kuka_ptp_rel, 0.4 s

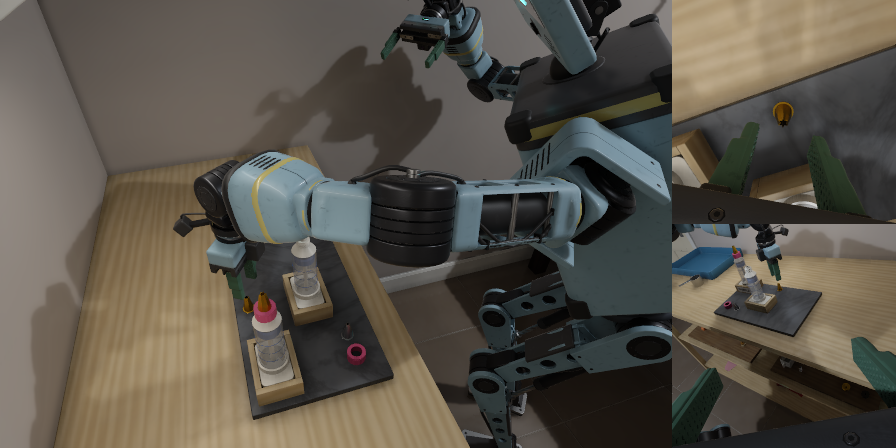R joints 90 46 -20 115 -72 79 -14, 472 -158 329, 19 88 -44, 97 -22 -1, 110. L joints -34 130 49 73 -68 76 22, 584 447 87, 0 0 -100, 13 -99 0, 43. Torso joints 369. Camera 211 879 662, 31 -71 -63, -92 -39 -1

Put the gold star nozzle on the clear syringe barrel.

R: PTP_REL {A1 0.02, A2 -0.04, A3 -0.04, A4 -0.06, A5 -0.03, A6 0.01, A7 -0.02}
L: PTP_REL {A1 -0.47, A2 0.25, A3 -0.22, A4 -0.44, A5 0.14, A6 -0.56, A7 1.25}
